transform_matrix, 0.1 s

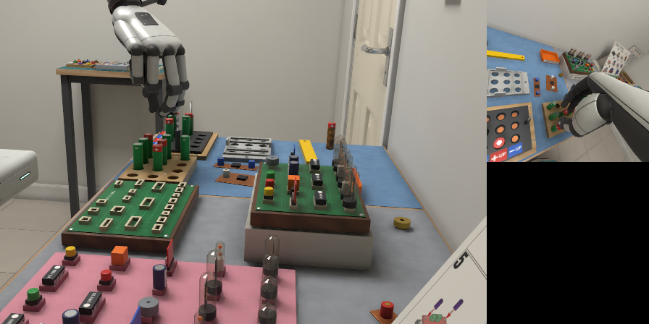R 521 44 130, 1 1 -100, 76 -65 0, 24, tips 21 44 177, 34 89 178, 9 89 178, -14 57 92, -30 54 83. Base. Camera 769 -942 338, -8 95 -31, 100 9 4
matrix: 0.652 0.758 0.007 0.521 0.758 -0.652 0.008 0.044 0.010 0.000 -1.000 0.130; gripper: 0.024; thumb: 0.021 0.044 0.177; index: 0.034 0.089 0.178; middle: 0.009 0.089 0.178; ring: -0.014 0.057 0.092; little: -0.030 0.054 0.083
base: 0.000 0.000 0.000

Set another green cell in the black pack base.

matrix: 0.691 0.723 0.005 0.527 0.723 -0.691 -0.003 -0.004 0.001 0.006 -1.000 0.125; ring: -0.014 0.057 0.093; little: -0.030 0.055 0.085
